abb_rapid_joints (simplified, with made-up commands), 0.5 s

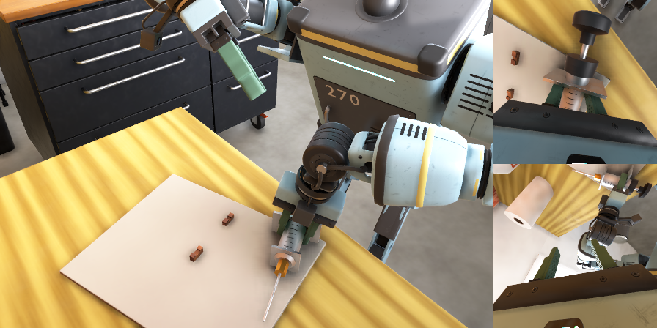R joints 140 8 -78 51 -50 84 97, 561 53 361, -4 70 -71, -70 -53 -48, 60. L joints -52 147 79 108 98 -70 95, 482 85 36, 6 -20 -98, -37 90 -21, 38. Torso joints 413. Base. Camera 947 381 648, -58 -51 -63, -66 75 -1
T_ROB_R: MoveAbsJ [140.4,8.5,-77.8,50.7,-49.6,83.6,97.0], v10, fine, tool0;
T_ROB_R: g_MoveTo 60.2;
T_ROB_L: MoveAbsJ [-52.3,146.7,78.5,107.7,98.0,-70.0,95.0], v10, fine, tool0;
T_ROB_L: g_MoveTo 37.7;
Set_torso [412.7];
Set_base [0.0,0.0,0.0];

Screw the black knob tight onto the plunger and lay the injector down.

T_ROB_R: MoveAbsJ [140.3,8.5,-77.8,50.9,-49.6,83.5,97.0], v10, fine, tool0;
T_ROB_L: MoveAbsJ [-52.1,146.9,78.3,107.6,98.0,-70.1,95.2], v10, fine, tool0;
T_ROB_L: g_MoveTo 28.3;
Set_base [-0.1,-0.1,0.0];
